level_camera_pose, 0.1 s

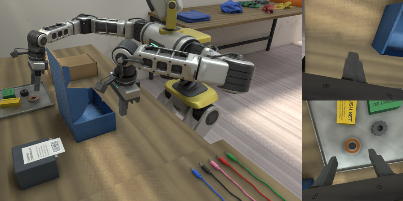R -509 529 1015, -21 97 -13, -53 0 85, 65. L -83 446 683, -9 98 15, -51 -18 84, 0. Base. Camera 607, 1 51 86, 100 -1 0
R373632504479597487447500585065 L479612421491598515449482584000 B500500500

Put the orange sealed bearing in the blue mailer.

R371640503
